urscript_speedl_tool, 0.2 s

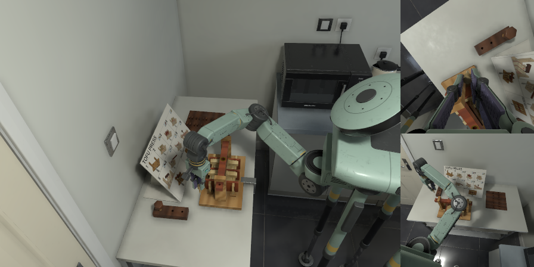R -70 1005 755, -1 100 0, -78 -1 62, 15. Base. Camera 1227, -5 69 72, 100 7 0

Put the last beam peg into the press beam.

speedl(in_tool([-0.155, -0.108, -0.093, -0.01, 0.00, -1.21]), a=5)
rq_move(238)
set_base([0.000, 0.000, 0.00])
